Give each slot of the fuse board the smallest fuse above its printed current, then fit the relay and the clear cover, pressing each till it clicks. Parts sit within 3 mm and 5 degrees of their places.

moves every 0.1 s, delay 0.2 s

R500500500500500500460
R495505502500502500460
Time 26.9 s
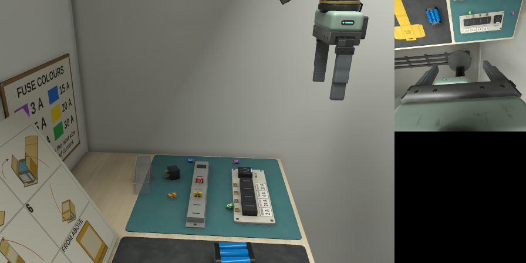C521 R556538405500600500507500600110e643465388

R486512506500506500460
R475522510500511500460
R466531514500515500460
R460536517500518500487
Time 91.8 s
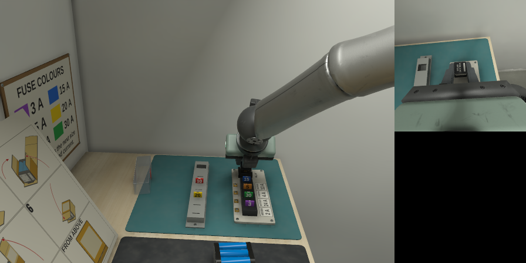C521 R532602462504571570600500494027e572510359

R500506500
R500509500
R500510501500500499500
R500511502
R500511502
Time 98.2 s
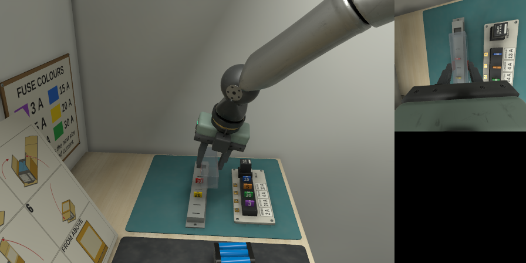C521 R510594440477591535597525498040e586489378

R528513491
R513510496500501500500
R504506499
hold
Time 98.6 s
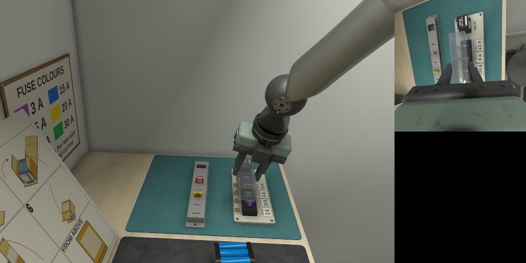C521 R528597433478591536596526494040e595482373

hold
R500504500499499497500
R500508499499499495500
R499510499
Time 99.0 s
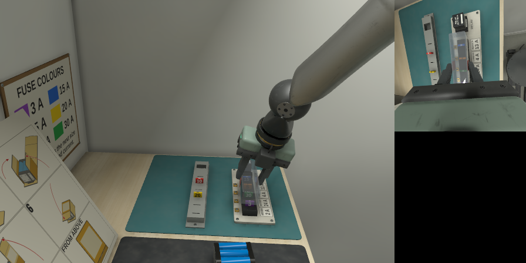C521 R529599433478591536596526493040e595483372

R500509499
R500506501
R500504501
R500505500
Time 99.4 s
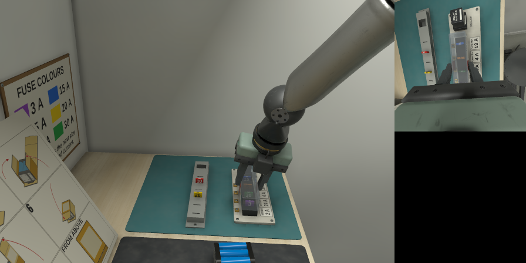C521 R529602432482592535597521494040e591485373

R500507500
R500508500
R500507500
hold
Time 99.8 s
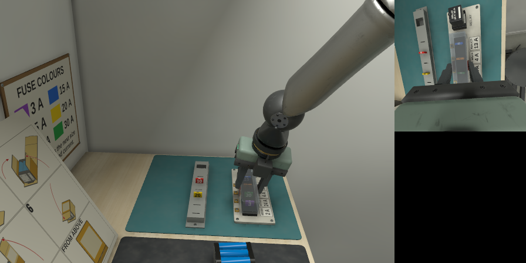C521 R529605433482592535597521494040e590486373

R500501500
hold
hold
hold
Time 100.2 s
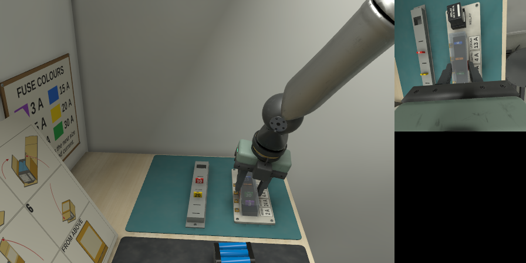C521 R529606433483592535598521494040e589487373

R499501500499500501510
hold
hold
hold
hold
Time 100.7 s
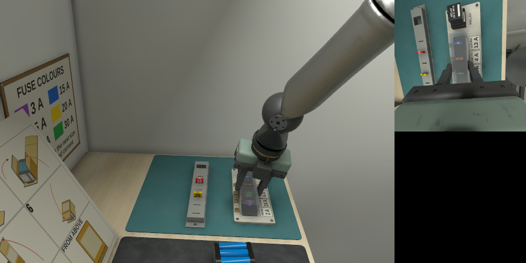C521 R529606433483592534598521494040e589487374

hold
R500498500499500499500
R500495500496500498500
R501492500490500495500
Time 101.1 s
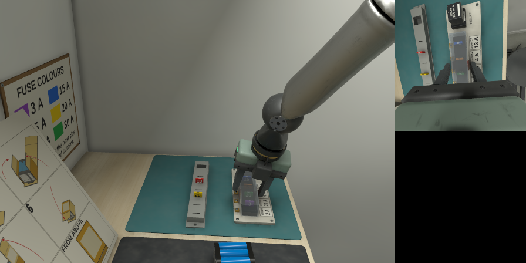C521 R529606433482592534597521494050e589487374

R501491501482500490500
R500492501479500488500
R500494500482500490500
R500496499488500494500
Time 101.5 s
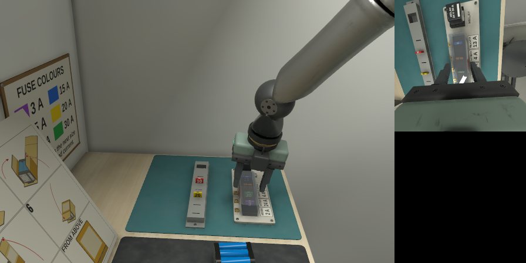C521 R530603433490598519599512491050e590485384

hold
R500500500498500500500
hold
R500500501500500500500
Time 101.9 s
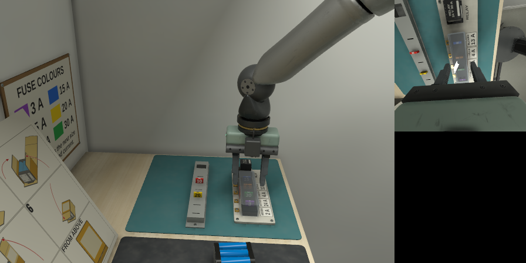C521 R530601433500600501599500490050e588486393

R500500500500500500460
R500500500500500500460
R500500500500500500460
hold
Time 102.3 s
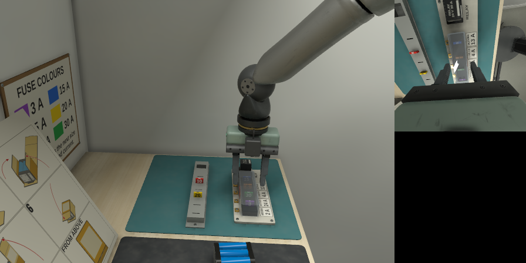C521 R530601433500600500599500490041e588486393

hold
hold
R500502500
R500506500
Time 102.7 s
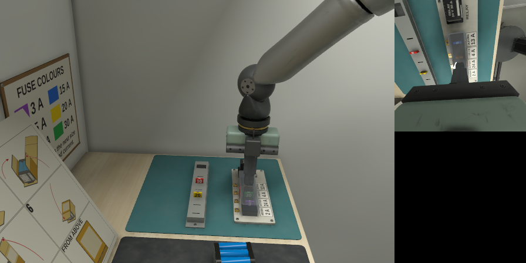C521 R530601433500600500599500490000e588486393

R500509500
R500509499
R500510499
R500513499500500499500
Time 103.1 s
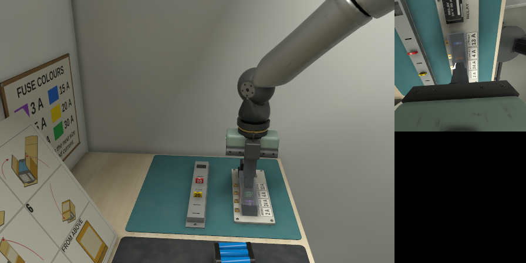C521 R529603433499600500599501490000e588487394

R500516499
R500518500
R500515500
R500506499
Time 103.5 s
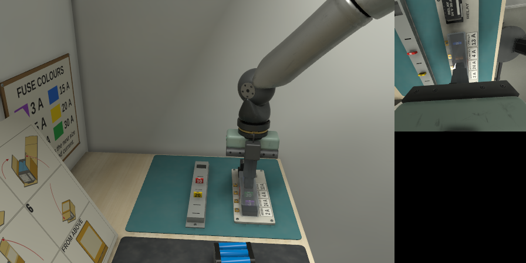C521 R530603433499600500599501490000e587487394

R500502499
R500501499
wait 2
R500487500500500500540
R500472500500500500540
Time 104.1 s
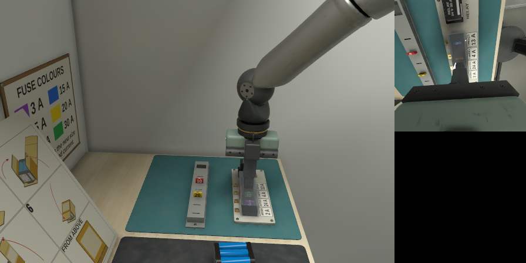C521 R530603433500600500599500490000e587487393

R500455500500500500540
R500447500500500500539
R500453500
R500466500
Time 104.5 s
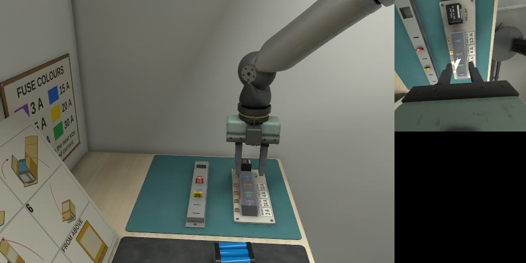C521 R529592433500600500599500490040e593483392

R500483500
R500495500
hold
hold
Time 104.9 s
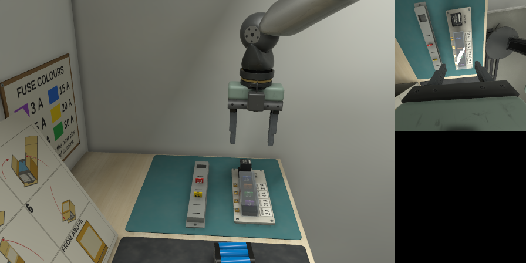C521 R530576433500600500599500490070e600478391

hold
hold
hold
hold
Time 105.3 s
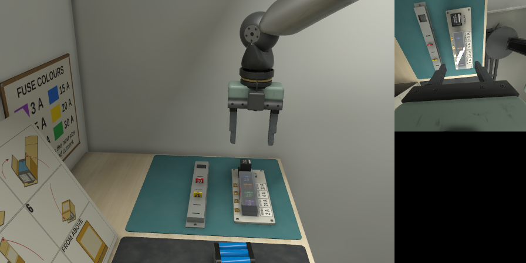C521 R529576433500600500599500490070e600478391

hold
hold
hold
hold
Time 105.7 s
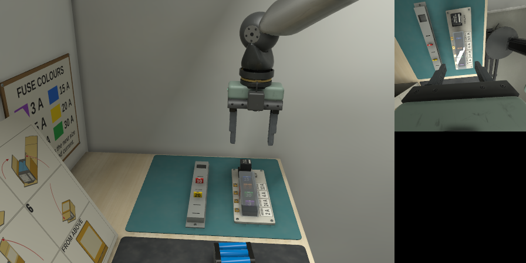C521 R529576433500600500599500490070e600478391

hold
hold
hold
hold
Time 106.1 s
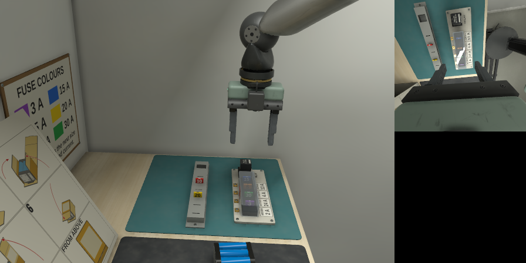C521 R529576433500600500599500490070e600478391

done
